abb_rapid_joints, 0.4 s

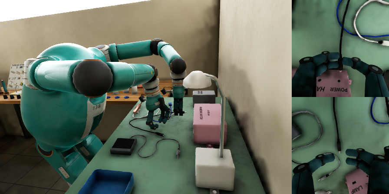R joints 104 55 -82 116 83 -74 21, 449 -72 53, 11 9 -99, 44 89 13, 24, tips 0 -21 130, 12 20 130, -12 20 130. L joints 109 46 -89 91 95 -76 -23, 517 73 41, -1 -1 -100, 0 100 -1, 4, tips 0 11 128, 12 -9 130, -12 -10 130. Torso joints 421. Base. Camera 608 -782 434, -27 91 -32, 96 25 -9
T_ROB_R: MoveAbsJ [104.0,54.8,-82.5,115.7,82.7,-73.6,21.3], vmax, fine, tool0;
T_ROB_R: g_MoveTo 23.8;
T_ROB_R: Set_thumb [0.0,-21.3,129.8];
T_ROB_R: Set_index [11.5,19.6,130.4];
T_ROB_R: Set_middle [-11.5,19.6,130.4];
T_ROB_L: MoveAbsJ [108.7,45.9,-88.5,90.7,95.3,-75.7,-22.8], vmax, fine, tool0;
T_ROB_L: g_MoveTo 3.6;
T_ROB_L: Set_thumb [0.0,11.4,128.0];
T_ROB_L: Set_index [11.5,-9.0,129.7];
T_ROB_L: Set_middle [-11.5,-9.6,130.2];
Set_torso [421.4];
Set_base [0.0,0.0,0.0];

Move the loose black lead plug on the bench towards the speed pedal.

T_ROB_R: MoveAbsJ [103.6,48.6,-84.5,109.3,86.9,-77.7,17.3], vmax, fine, tool0;
T_ROB_R: g_MoveTo 24.2;
T_ROB_R: Set_thumb [0.0,-21.5,129.9];
T_ROB_R: Set_index [11.5,19.8,130.2];
T_ROB_R: Set_middle [-11.5,19.8,130.2];
T_ROB_L: MoveAbsJ [108.1,44.6,-88.2,86.5,95.7,-76.2,-25.3], vmax, fine, tool0;
T_ROB_L: g_MoveTo 0.0;
T_ROB_L: Set_thumb [0.0,-5.4,116.0];
T_ROB_L: Set_index [11.5,5.8,120.7];
T_ROB_L: Set_middle [-11.5,6.3,120.9];
Set_base [-0.1,0.0,0.0];
